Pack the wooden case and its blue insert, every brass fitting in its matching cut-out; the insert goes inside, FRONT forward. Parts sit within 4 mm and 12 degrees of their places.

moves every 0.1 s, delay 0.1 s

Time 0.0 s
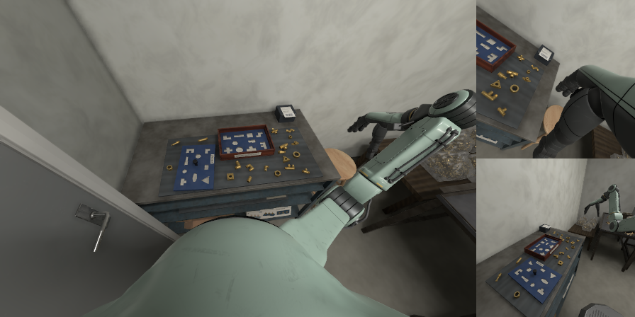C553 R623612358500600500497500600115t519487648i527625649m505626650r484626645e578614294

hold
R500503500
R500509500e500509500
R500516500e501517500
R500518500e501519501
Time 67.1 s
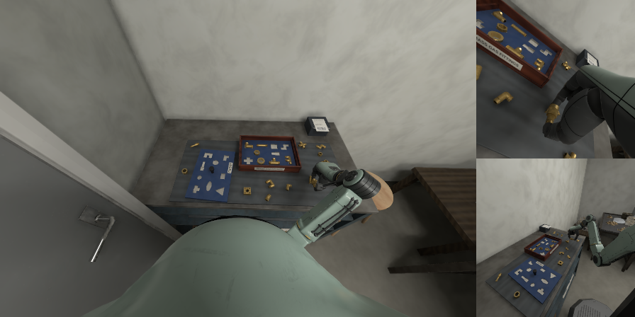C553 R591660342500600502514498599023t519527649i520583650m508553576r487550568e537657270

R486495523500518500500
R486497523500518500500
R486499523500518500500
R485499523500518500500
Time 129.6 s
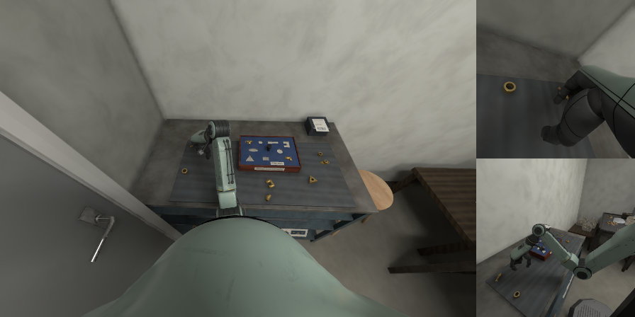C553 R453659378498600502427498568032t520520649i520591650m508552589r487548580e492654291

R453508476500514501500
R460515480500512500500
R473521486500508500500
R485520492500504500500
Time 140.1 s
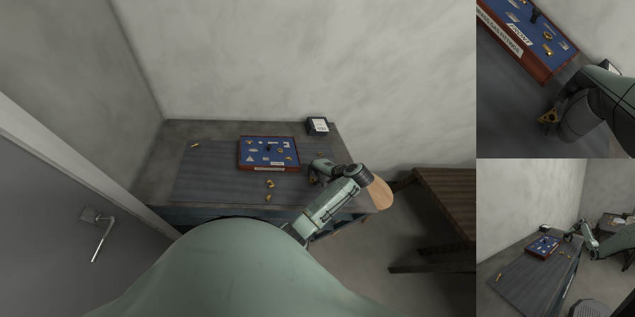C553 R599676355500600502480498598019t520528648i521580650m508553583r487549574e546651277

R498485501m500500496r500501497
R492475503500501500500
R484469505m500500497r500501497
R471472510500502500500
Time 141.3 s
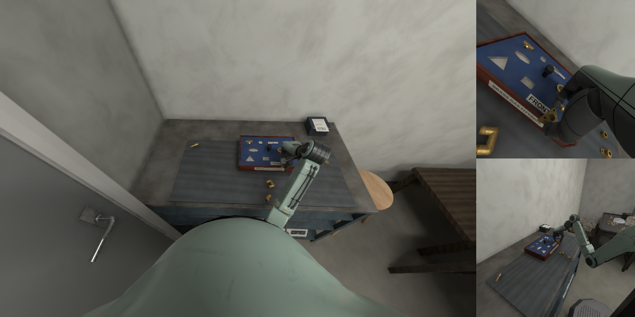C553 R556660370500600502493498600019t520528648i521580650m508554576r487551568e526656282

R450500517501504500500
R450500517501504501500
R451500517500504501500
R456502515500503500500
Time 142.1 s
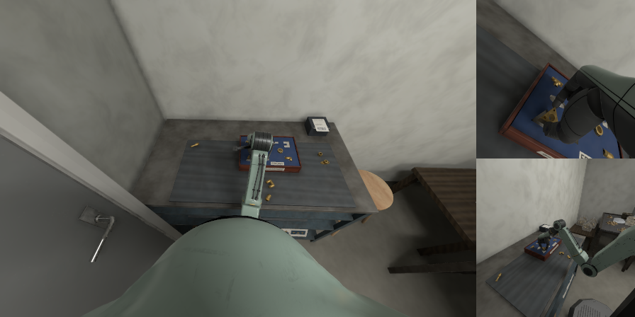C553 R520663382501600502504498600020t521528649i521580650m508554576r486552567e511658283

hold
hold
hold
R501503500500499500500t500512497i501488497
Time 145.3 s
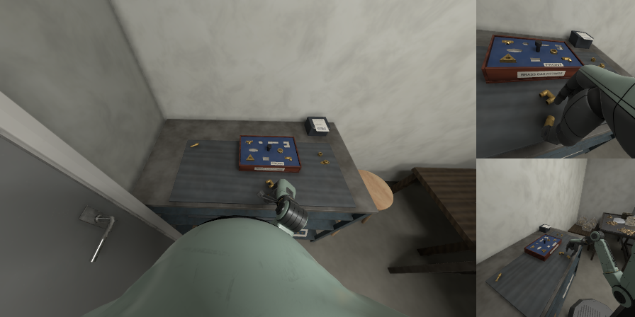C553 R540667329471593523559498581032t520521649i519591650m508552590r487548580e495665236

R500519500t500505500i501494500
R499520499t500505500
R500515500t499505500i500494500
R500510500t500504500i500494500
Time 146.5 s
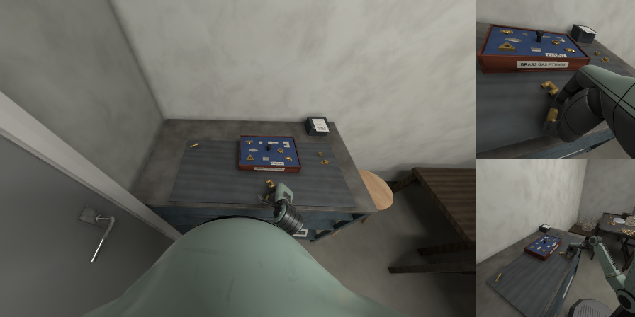C553 R540677329471593523559498581015t520530649i521576650m508552589r487549579e491664231

Rt501517496m500500496r500500496
R500497500m500500496r500500497
R500494500t502516496i503485495m500500496r500500497
R500489501m500500496r500501497
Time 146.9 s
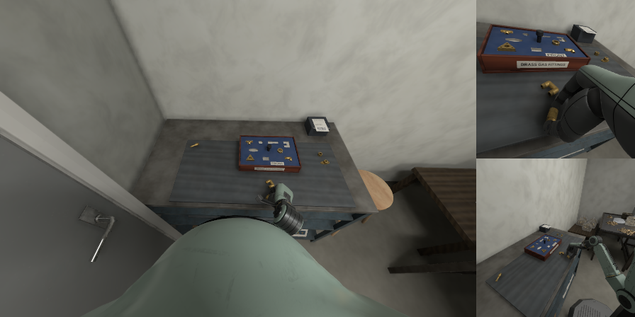C553 R540676329471593523559498581014t519531648i521576650m508552583r487549574e492664232

R500484502500501500500
R500475508500505500500m500500496r500501497
R500470516500509500500
R500474525500514500500m500501497r500501497
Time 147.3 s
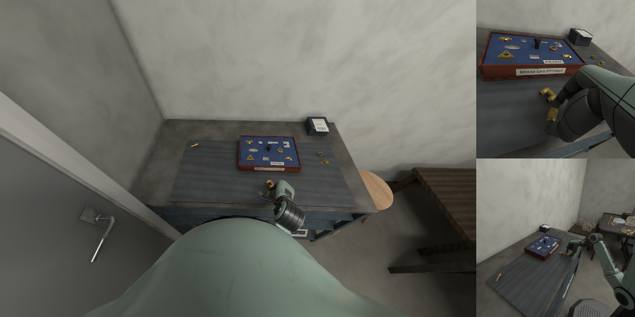C553 R540667332473593525564498577013t519531648i522576650m508552579r487550570e497665237

R500482531500518501500
R500488534500519500500
R500493534500519500500i501485496m500502499r500501499
R499497534500519500500
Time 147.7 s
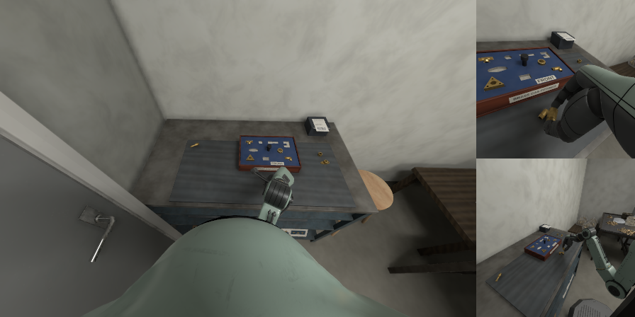C553 R541660345480593531582498557014t519531648i522576650m508553577r487551568e505666249

R499499533500518500500
R499500533500518500500
R500500534500519500500
R500500534500519500500
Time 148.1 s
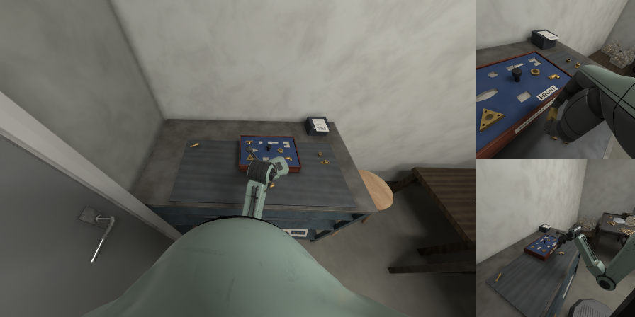C553 R541659361489593536595499532015t519532648i521577650m508554576r487551567e507664265

R499500534500519499500
R499501533500519499500
R499503530501517500500
R500506521501512500500
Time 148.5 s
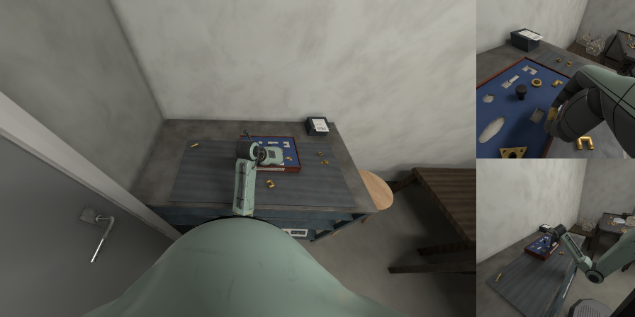C553 R541660376501593537600498503015t519532648i521577650m508554576r487551567e506659282

R500509510500506500500
R500506503
hold
hold
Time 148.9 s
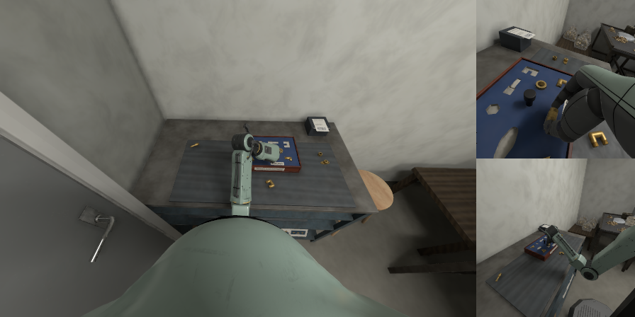C553 R541663380504593537600498494015t519532648i521577650m508554576r487551567e505658284

hold
R501505500500501500500t502511498i502488497
R501509500t501504499i501496499
R500506500t500499500i500501500
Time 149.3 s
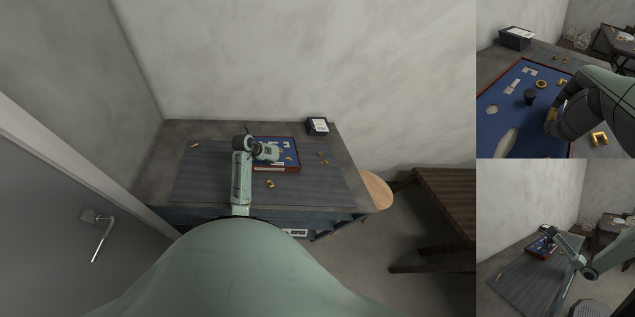C553 R541665380504593537600498493015t520531649i521577650m508554576r487551567e505658283

R500502500500500501500
Rt500499500i500501500
hold
Rt500497500i500502500
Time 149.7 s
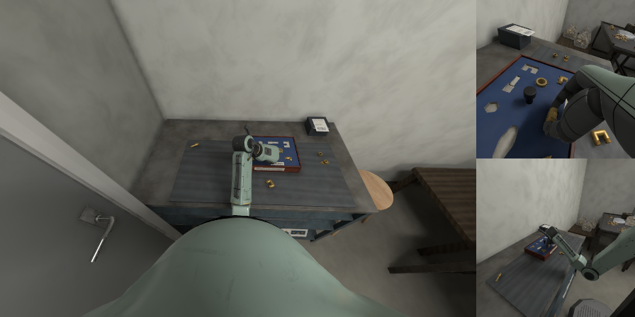C553 R541665380503593537600499493018t520530649i521579651m508554576r487551567e505658283

Rt500494500i499508499m500498503r500499504
R500499499t500491500i499511499m500499507r500499506
R500497499m500500507r500499506
R500491499t500497500m500500507r500499506
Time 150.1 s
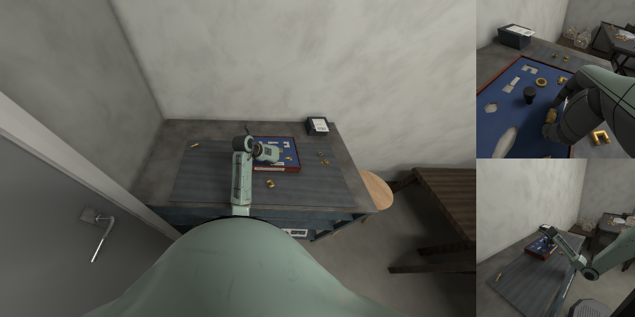C553 R541665380503593537600499493031t520522649i520589650m508553582r487550573e505658283

R501485496499498500500t500501500m500500506r500499506
R503486485495493500500t500501500m500499505r500499505
R505490474491488500500r500499503
R505494468489485500500m500500502
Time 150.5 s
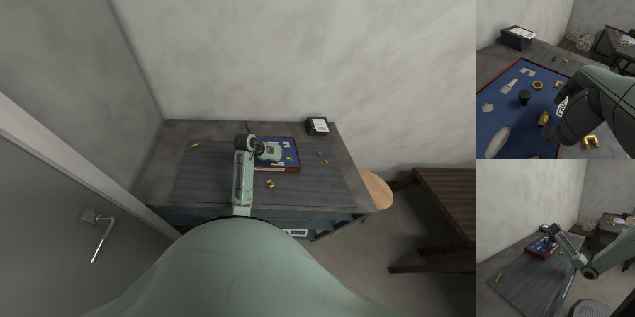C553 R543659373500595531600499504030t520522648i520591650m508552588r487549579e507659282

R505498467489484499500
R505500468489485499500
R505502468488485498500
R504505468489485497500
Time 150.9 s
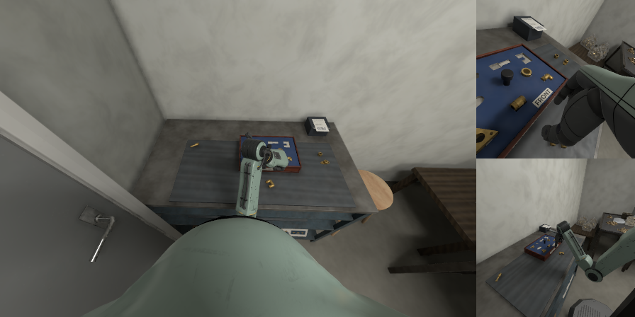C553 R545659358497599513596499528031t520522648i520591650m508553589r487548580e508661275

R504510469490486497500
R503517475491489497500
R502522483494492498500
R501515492497496499500
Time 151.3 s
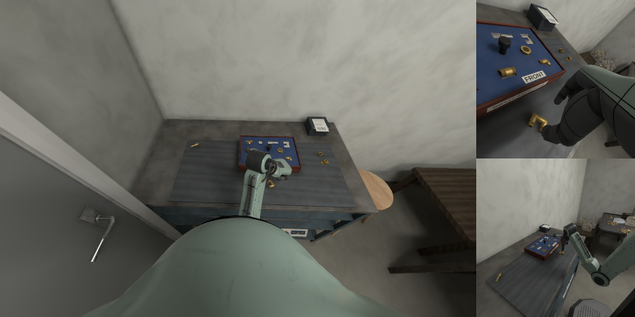C553 R546666346500600501590500544031t520522648i520591650m508553589r487548580e508664264

hold
R500500500500500500500
hold
R500502500t500501500i500499500
R500512500t500505500i500496500
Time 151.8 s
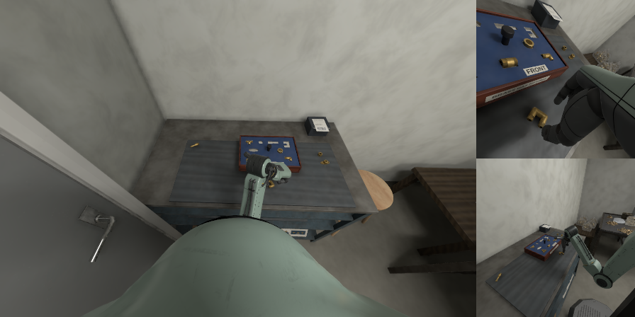C553 R546668346500600500589500545031t520522648i520590650m508553589r487548580e507664263

R500522500
R500522500t500504500i500496500
R500518499t500503500i500496500
R500512499t500503500
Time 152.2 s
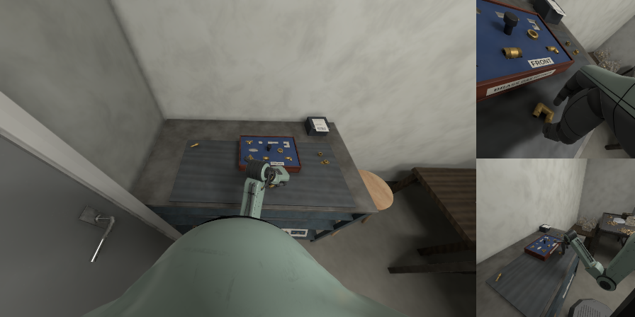C553 R546677346500600500589500545023t520527649i520586650m508553589r487548580e506665257

R500507500t500503500i500497500
Rt500504500i500496500
hold
Rt500504500i501496500
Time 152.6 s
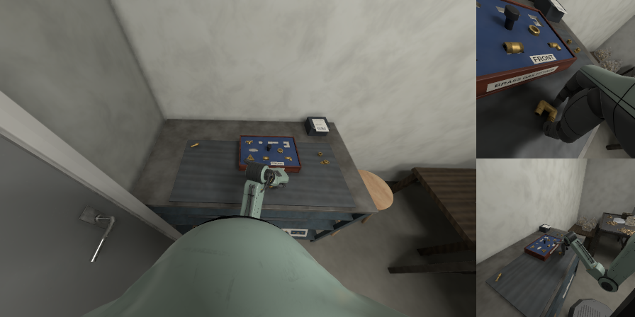C553 R546678346500600500589500545018t520531649i520583650m508553589r487548580e506665256

R499502500t500504500i501495500
Rt500504500
Rt500505500i501494500
Rt500501500i500497500
Rt500505498i501493498m500500499r500500499
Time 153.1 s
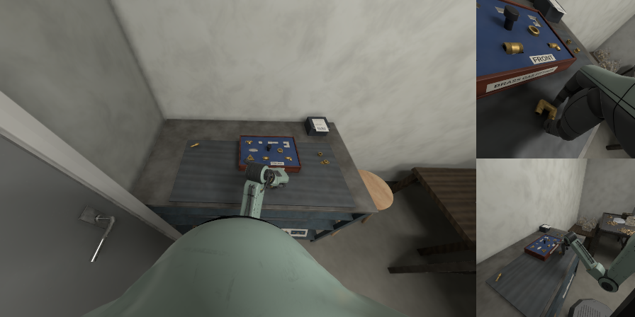C553 R546678346500600500589499545015t520534649i520582651m508553589r487548580e506665256

Rt501509497i502488497m500499496r500500496
R499502500t501512497i502485496
R499499500m500500496r500500496
R499497500i502486497m500500496r500500497
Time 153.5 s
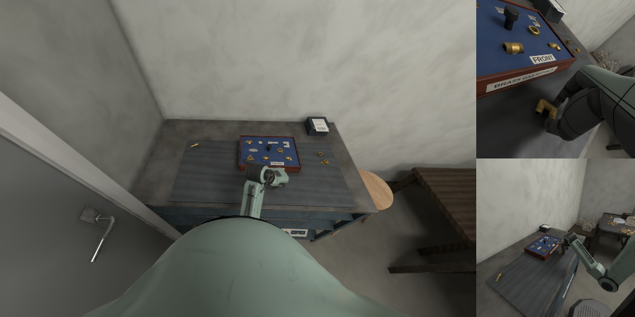C553 R546678346500600500589500545012t520535648i520581650m508552586r487548576e506665256

R500491500m500500496r500500497
R500485501i502488497m500500496r500501497
R502477504500501500500
R505470509500502500500m500500496r500501497
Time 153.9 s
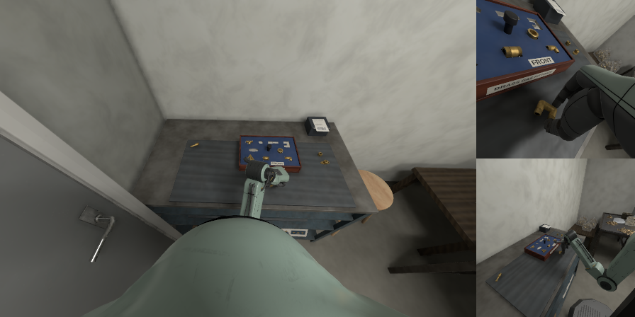C553 R546673346500600500589500545013t520534648i520580650m508552581r487549572e507664261

R510468521500505500500
R515471532499507500500m500501497r500501497
R519480540499509500500
R521489544500510500500
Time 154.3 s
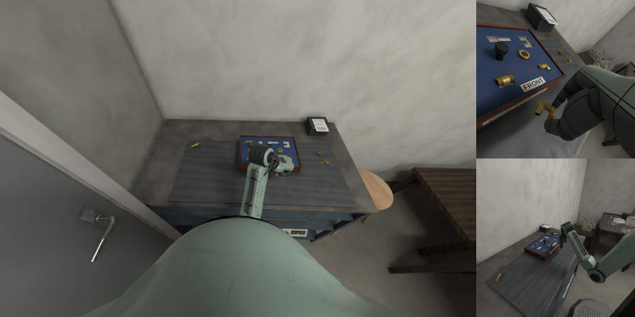C553 R551660357500600500593500537013t520534648i520580650m508553577r487550569e512659281

R522495545501510500500m500501499r500501499
R522498545501511499500
R522500546501511499500
R522501546501510500500
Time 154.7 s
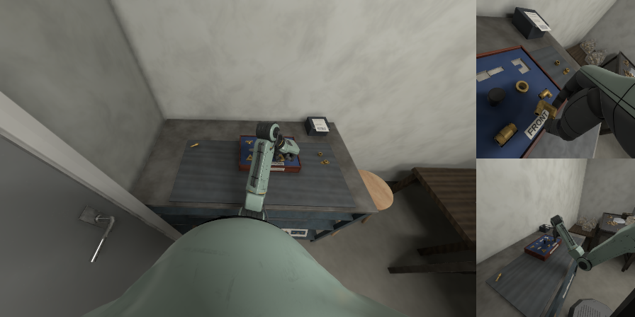C553 R561658377500600499598501521014t520534648i520580650m508554576r487551567e517649300

R521501543501510500500
R520502540501509499500
R518504537501508499500
R515507534501508499500
